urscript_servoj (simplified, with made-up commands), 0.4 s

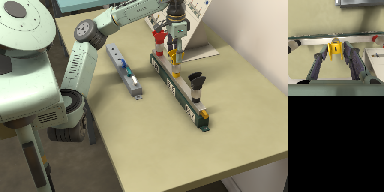R joints -63 116 65 84 -115 -115 -28, 686 128 170, 0 0 -100, 7 100 0, 47. Torso joints 615. Base. Camera 169 -998 921, 25 75 -61, 93 -35 -5
servoj([-1.1056, 2.0189, 1.1376, 1.4619, -2.0149, -2.0074, -0.4842])
rq_move(156)
set_torso([0.615])
set_base([0.000, 0.000, 0.0000])

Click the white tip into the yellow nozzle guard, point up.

servoj([-1.1020, 2.0584, 1.1480, 1.4225, -2.0404, -2.0128, -0.4585])
set_base([0.000, 0.000, -0.0002])
